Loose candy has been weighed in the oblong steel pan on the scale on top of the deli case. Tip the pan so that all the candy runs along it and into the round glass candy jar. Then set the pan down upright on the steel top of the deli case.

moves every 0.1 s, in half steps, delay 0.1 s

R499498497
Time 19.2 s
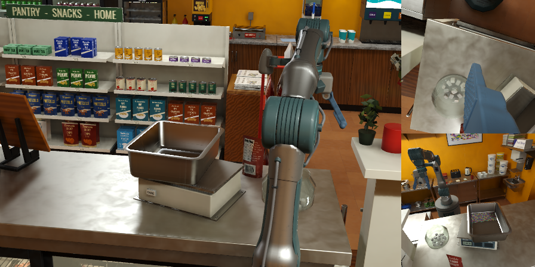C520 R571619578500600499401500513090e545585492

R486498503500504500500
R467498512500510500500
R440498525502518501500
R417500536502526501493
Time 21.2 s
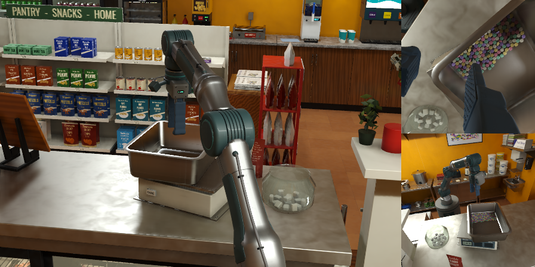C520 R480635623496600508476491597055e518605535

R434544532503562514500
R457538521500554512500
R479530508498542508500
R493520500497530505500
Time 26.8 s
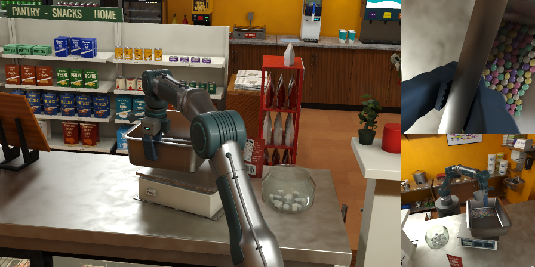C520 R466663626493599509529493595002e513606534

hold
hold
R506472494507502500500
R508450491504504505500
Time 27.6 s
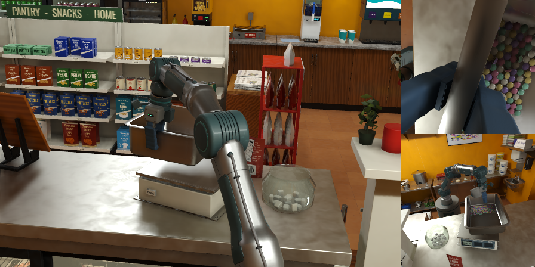C520 R467650624482598503534503594002e516606536

R516416489501510514500
R518418490499508513500
R521422492501510514500
R526426492501510514500
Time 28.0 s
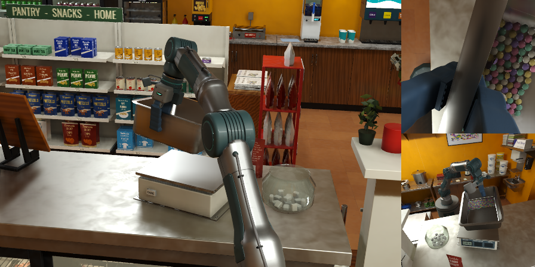C520 R469637622471596499539513591002e519607538

R530430490501510514500
R534434490502512513500
R537442492502514513500
R543450491502516513500
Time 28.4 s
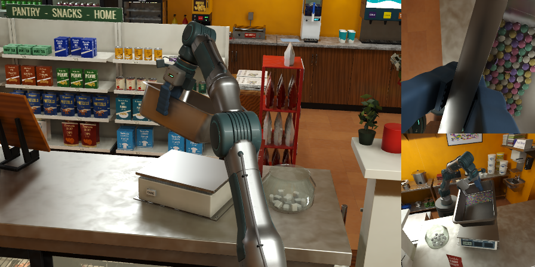C520 R474624621458591497544523587002e524608541

R547458491503516511500
R552464492505516510500
R555470491505516508500
R556476492505516508500
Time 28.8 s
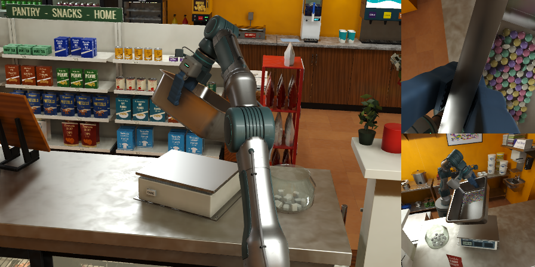C520 R482616620446584500550533580002e532603535

R562480491504516509500
R566484488504512512500
R572484485504510512500
R571484483504508512500
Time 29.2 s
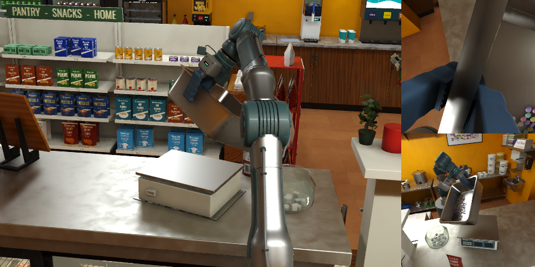C520 R495613619434575505553542574002e541596525

R568484481503504514500
R565484479503502514500
R561484481503500514500
R557482483503500514500
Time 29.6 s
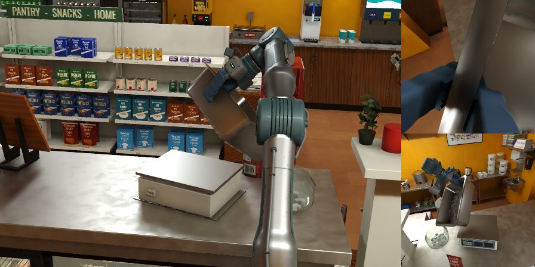C520 R507611616424565505549550572002e546594521

R552480485502500515500
R548478487503500518500
R545476488503500518500
R542476488504500516500
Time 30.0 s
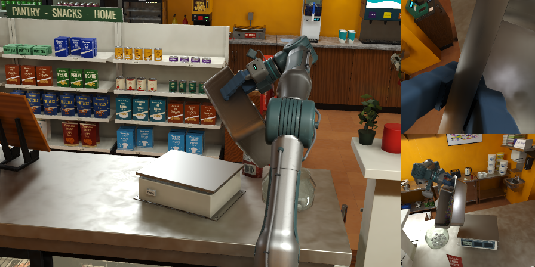C520 R518608613414551504539560570002e552594519

R540474489504500516500
R537472490505500519500
R530476493504500516500
R524480496504500512500
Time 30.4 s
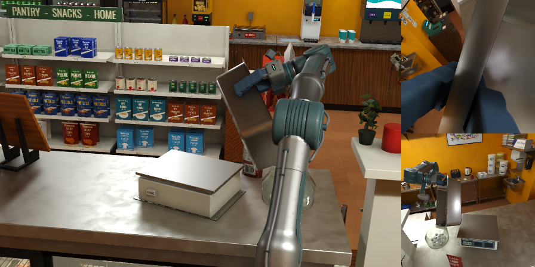C520 R525604612408539504530565570002e555594519

R512486496506500506500
R503490495505500503500
R498494496504500500500
R498494496504500500500
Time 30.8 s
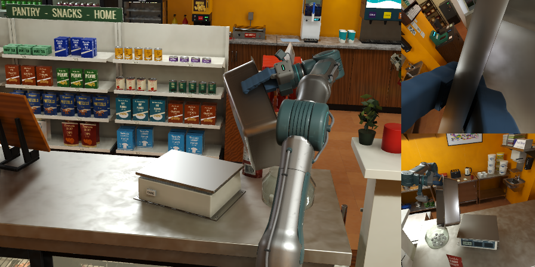C520 R529602611405531504525568569002e557595520

R499494497506500501500
hold
hold
hold
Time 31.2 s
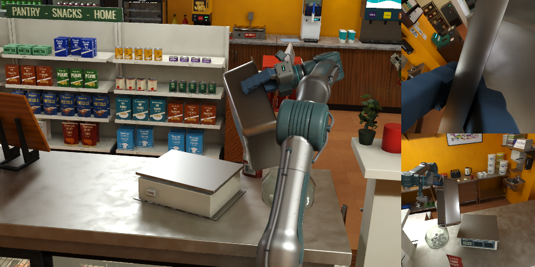C520 R529602611405530504524568569002e557595520

hold
R497494498
R492494498
R493494496504500500500
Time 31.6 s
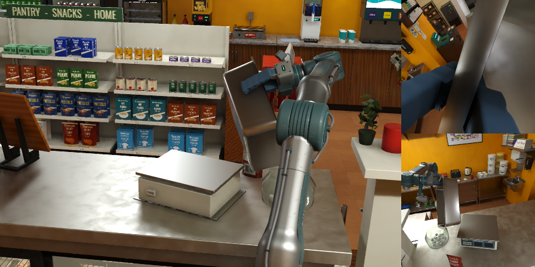C520 R529602611405530504524568569002e557595520

hold
R500494496505500499500
hold
hold
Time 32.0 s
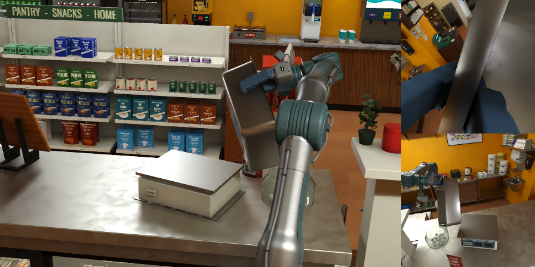C520 R528602611405530504524569569002e557595520

hold
hold
hold
R509488505506504506500
